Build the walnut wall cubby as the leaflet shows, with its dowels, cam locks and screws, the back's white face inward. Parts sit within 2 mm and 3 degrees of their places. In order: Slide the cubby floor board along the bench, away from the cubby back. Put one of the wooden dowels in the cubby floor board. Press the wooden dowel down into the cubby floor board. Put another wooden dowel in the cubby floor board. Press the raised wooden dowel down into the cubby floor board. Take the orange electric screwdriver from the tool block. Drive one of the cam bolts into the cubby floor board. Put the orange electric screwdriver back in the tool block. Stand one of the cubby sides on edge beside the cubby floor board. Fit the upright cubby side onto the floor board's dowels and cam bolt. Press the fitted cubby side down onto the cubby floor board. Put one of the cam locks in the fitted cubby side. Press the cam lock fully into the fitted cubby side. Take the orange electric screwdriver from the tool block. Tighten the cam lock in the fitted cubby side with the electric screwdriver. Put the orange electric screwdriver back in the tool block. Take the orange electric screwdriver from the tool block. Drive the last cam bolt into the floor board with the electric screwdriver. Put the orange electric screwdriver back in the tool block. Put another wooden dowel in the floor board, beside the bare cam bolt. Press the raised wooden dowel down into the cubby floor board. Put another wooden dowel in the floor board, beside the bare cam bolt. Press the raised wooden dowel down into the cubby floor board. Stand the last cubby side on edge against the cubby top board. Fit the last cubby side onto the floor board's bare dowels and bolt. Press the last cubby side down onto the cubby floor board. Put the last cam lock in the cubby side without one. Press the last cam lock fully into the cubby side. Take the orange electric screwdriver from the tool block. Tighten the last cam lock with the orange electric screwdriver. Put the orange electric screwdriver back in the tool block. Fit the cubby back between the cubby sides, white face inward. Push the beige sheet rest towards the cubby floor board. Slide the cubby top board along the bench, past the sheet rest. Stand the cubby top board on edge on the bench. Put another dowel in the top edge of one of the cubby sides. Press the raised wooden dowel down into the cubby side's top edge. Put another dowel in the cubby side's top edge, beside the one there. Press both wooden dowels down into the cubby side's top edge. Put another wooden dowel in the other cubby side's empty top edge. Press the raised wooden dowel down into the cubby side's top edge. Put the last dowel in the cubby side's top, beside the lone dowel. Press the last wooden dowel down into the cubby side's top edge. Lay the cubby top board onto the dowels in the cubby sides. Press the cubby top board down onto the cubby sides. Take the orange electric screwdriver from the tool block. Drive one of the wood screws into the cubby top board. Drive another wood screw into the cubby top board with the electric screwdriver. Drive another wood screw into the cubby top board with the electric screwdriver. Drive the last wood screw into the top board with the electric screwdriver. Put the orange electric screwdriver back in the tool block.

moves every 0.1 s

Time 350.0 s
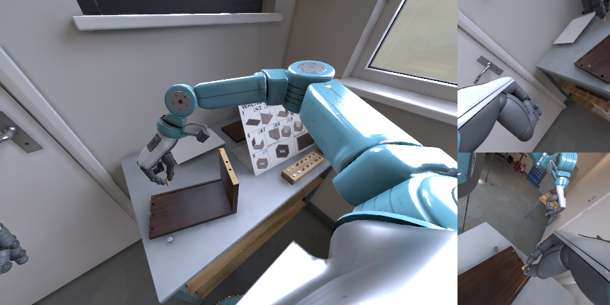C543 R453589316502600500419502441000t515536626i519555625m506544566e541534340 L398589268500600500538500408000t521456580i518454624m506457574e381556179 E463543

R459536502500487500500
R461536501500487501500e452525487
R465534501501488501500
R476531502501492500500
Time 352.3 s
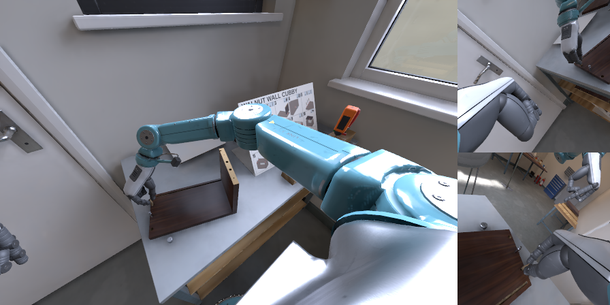C543 R433616316502600501435502424000t515536626i519555625m506544566e514553330 L398589268500600500538500408000t521456580i518454624m506457574e381556179 E463543

R501502500
R501503500
R500503500
R500503500
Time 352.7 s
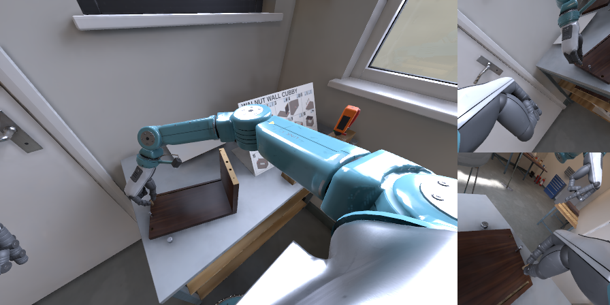C543 R434617316502600501435502424000t515536626i519555625m506544566e514554330 L398589268500600500538500408000t521456580i518454624m506457574e381556179 E463543

R500503500
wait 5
Rt500502499i500498499
Rt500499500i500499500
Ri500501500
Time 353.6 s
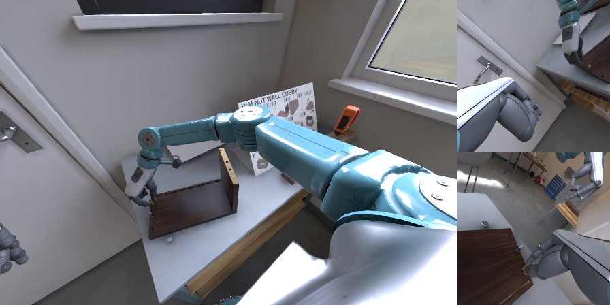C543 R434618316503600501435502424000t515535626i519556626m506544566e514554330 L398589268500600500538500408000t521456580i518454624m506457574e381556179 E463543

Rt500498500i500502500
Rt500498500i500503500
Rt500497500i500503500
Rt501494499i499506500m500500503
Rt501496499i498504500m500500505
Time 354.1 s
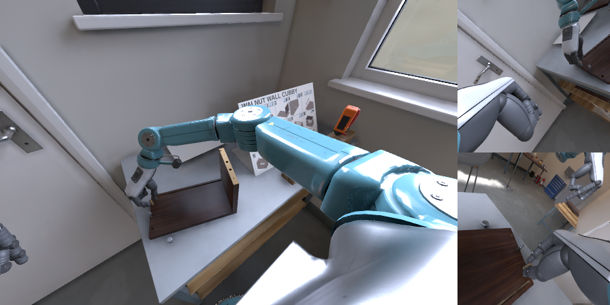C543 R434618316503600501435502424005t515532625i519560625m506544567e514554330 L398589268500600500538500408000t521456580i518454624m506457574e381556179 E463543

Rt500498499i497503500m500500506
Rt500501500
Rt500501500
Rm500500502
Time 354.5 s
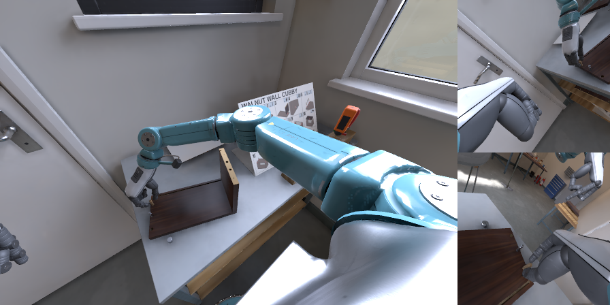C543 R433618316502600501435502424008t515531625i516562625m506544573e514554330 L398589268500600500538500408000t521456580i518454624m506457574e381556179 E463543

R500498500
R500493500
R501489502
R503490504e504492503
